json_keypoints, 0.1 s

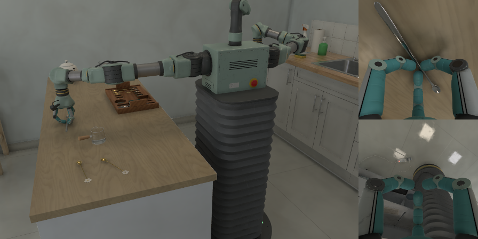R 450 -406 1085, -1 -1 -100, -100 0 1, 17, tips 0 -16 133, 14 8 133, -15 8 132. L 208 816 971, 0 0 -100, 5 100 0, 12, tips 0 13 133, 12 -7 133, -13 -8 133. Base. Camera -1277 743 1598, 86 -30 -41, -33 -94 -1
{"right": {"points": [450.6, -405.7, 1205.1, 468.2, -406.2, 1085.0, 431.4, -406.3, 1085.3], "thumb": [0.0, -16.0, 132.8], "index": [14.4, 8.1, 132.9], "middle": [-14.5, 8.0, 132.4]}, "left": {"points": [208.3, 815.6, 1091.4, 208.8, 831.8, 971.4, 207.3, 800.2, 971.4], "thumb": [0.0, 13.2, 132.9], "index": [11.6, -6.7, 132.9], "middle": [-12.8, -7.6, 132.6]}, "base": [0.0, 0.0, 0.000]}

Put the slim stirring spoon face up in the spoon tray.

{"right": {"points": [450.3, -406.0, 1205.2, 468.3, -406.3, 1085.1, 431.2, -406.4, 1085.3], "thumb": [0.0, -15.9, 132.8], "index": [14.2, 8.1, 132.6], "middle": [-13.9, 8.0, 132.7]}, "left": {"points": [208.2, 815.8, 1091.5, 208.5, 827.1, 971.5, 207.4, 805.1, 971.5], "thumb": [0.0, 8.2, 132.9], "index": [6.6, -3.7, 132.9], "middle": [-8.8, -4.6, 132.6]}}
